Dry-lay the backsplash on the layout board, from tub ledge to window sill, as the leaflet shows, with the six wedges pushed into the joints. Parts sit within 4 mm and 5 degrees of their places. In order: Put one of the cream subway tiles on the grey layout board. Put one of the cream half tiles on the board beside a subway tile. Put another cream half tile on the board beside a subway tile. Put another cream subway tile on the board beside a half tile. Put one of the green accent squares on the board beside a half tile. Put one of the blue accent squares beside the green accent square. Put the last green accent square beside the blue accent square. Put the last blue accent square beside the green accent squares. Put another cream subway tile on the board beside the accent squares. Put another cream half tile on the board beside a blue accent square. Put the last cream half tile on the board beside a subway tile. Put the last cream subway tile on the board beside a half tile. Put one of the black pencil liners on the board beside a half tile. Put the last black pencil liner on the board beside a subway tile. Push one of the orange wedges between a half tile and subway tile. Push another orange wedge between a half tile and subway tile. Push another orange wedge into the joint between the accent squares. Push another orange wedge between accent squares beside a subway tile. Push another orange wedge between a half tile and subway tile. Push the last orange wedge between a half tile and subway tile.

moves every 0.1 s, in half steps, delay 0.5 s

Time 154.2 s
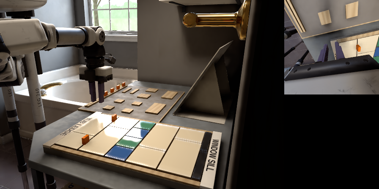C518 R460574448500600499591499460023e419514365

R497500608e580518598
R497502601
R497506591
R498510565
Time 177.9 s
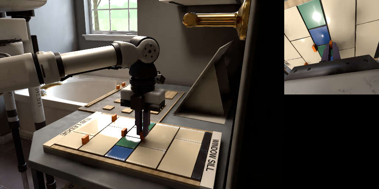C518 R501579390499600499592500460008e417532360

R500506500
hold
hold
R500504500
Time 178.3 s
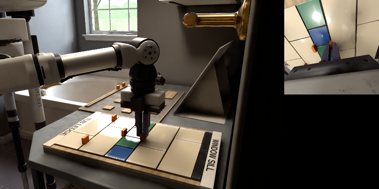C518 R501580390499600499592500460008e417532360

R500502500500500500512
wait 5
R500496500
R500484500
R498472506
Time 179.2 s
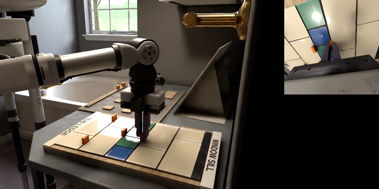C518 R501580390500600499592500460016e417532360

R492468536
R484472567
R479482593
R476494603
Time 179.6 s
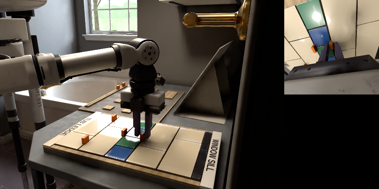C518 R501580390500600499592500460020e417532360

R475500608
R475500608
R475498608
R475500608502500501503
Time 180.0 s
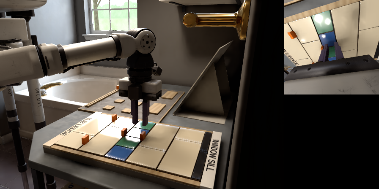C518 R499574400500600499592500460020e418529361

R475500608
R475500608
R475500608
R474500609e558490553
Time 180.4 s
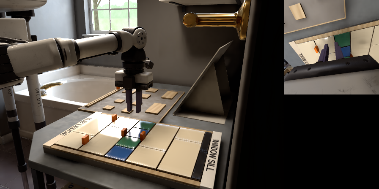C518 R494574423500600499592500460020e425526364

R474500609e559492559
R475500608e559490566
R475500608e555488571
R475500608501502498500e553488577
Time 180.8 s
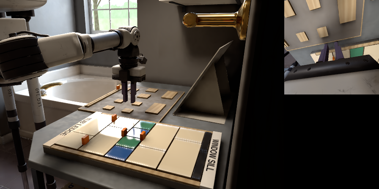C518 R489574446500600499592500460023e436523372

R475500608
R477500609
R477500609
R475500608
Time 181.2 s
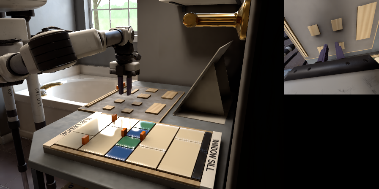C518 R484574470500600499592500460023e448521385

R475502608
R476502606
R478502600
R479504588
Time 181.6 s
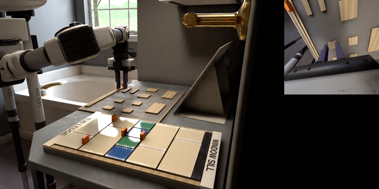C518 R479574493500600499591499459023e459518403

R484508564
R492512539
R497510518
hold
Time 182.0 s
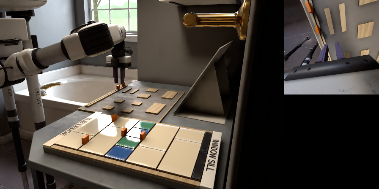C518 R474574516501600500591499459023e466516424

R500500500500500500500
R501500498
hold
hold
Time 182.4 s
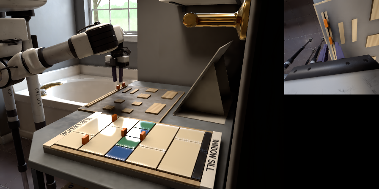C518 R472576528501600500591499459023e468517438

hold
R500510500
R500522500
R500530500
R499530502500500500490
R499522502
R500512500
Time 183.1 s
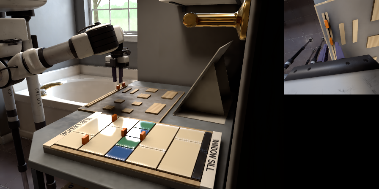C518 R472576528501600500591499459023e468517438

hold
hold
R500500500500500500487
hold
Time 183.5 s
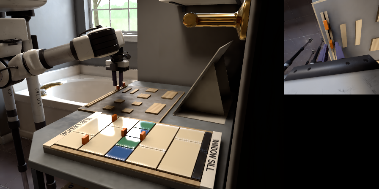C518 R472582529501600500591499459023e469519439

hold
hold
hold
hold
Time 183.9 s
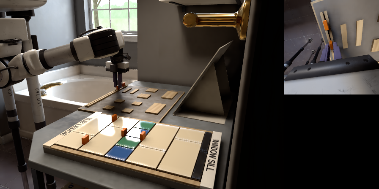C518 R472583528501600500591499459009e469520439

R500486500
R501468498
R504448491
R511438478
R524450449
R535472422
R543490405e488508413
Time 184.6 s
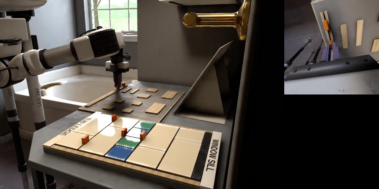C518 R472582528501600500591499459008e469520439

R543498401
R545500402
R545500402
R545500402
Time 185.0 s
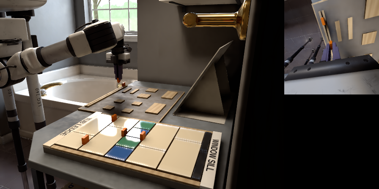C518 R474571523501600500591499459008e467514433

R543500401
R545500402
R545500402
R545500402
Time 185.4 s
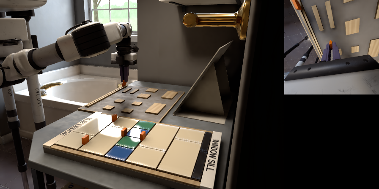C518 R483569502501600500591500459008e463516414

R545500402
R545500402
R546502400
R545502402
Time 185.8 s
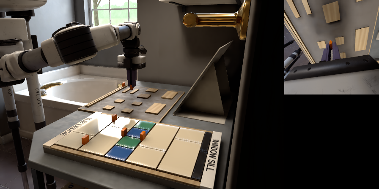C518 R492569481500600500591500459008e457518398

R545500402
R545500402500498500500
R545500402
R545500402
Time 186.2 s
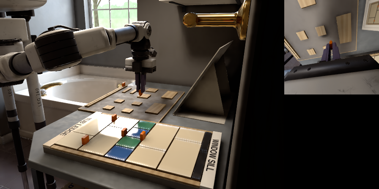C518 R502569460500600500591500459008e450520387

R545502402
R545504402
R544506404
R541514411
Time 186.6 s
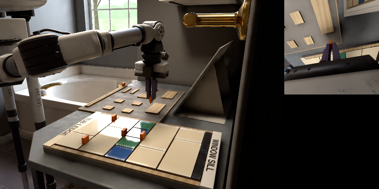C518 R511569438500600500592500460008e444523379

R535524427
R522530455
R509530480
R502518497
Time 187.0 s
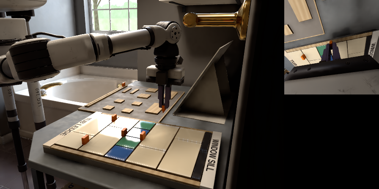C518 R520570417500600500592500460008e441525376

R500508500
hold
hold
hold
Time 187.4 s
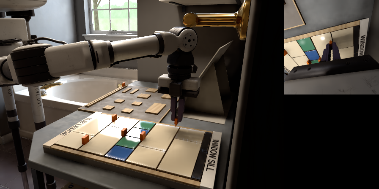C518 R527574401500600500592500460008e442527376

hold
hold
hold
R500504500
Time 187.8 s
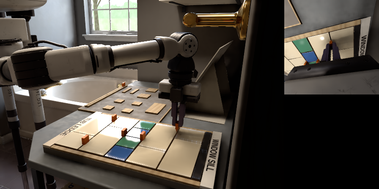C518 R527577400500600499592500460008e441529376

R500506500
R500506500
R500504500
R500504500
R500504500
R500504500
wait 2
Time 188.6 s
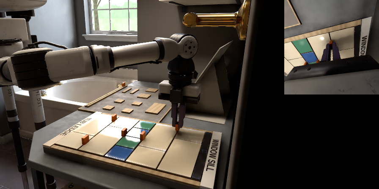C518 R527578400500600499592500460008e441529375

R500502500
hold
R500504500
R500506500
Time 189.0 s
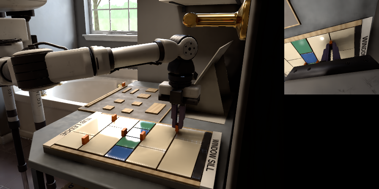C518 R527578400500600499592500460008e441530375

R500508500
R500508500
R500506500
hold
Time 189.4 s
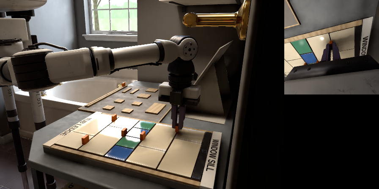C518 R527579400500600499592500460008e441530375

hold
R500504500
R500502500499500502512
hold
R500502500500500500500
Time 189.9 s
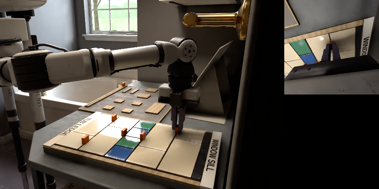C518 R527580400500600499592499460008e441530375

hold
R500496500
R500484500
R498472506
R487468532
R477472564
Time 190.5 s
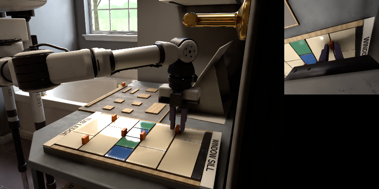C518 R527580400500600499592500460020e442530375

R469482586
R465494598e509498509
R463500601e514502512
R462500603
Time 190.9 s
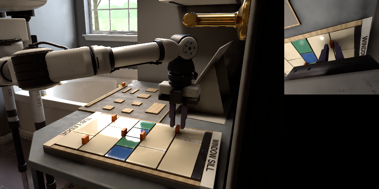C518 R527577401500600499592500460020e442529376

R462498603
R462500603500500500503
R463500601
R463500601
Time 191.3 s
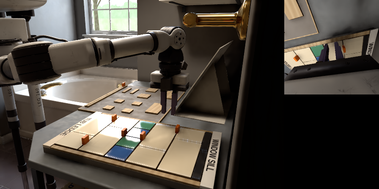C518 R521573418500600499592499460020e442526377

R463500601
R463500601
R463500601
R462500603
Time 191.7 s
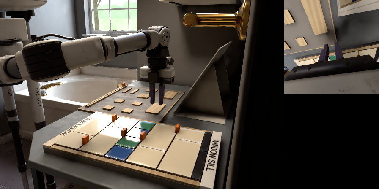C518 R514573440500600499592499460020e446525381

R462500603
R463500601
R463500601
R463500601
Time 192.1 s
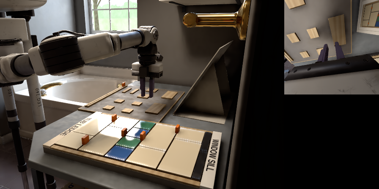C518 R506573462500600499592499460023e453523390

R463500601503502500500
R464500602
R464500602e522502587
R462500603e519504592
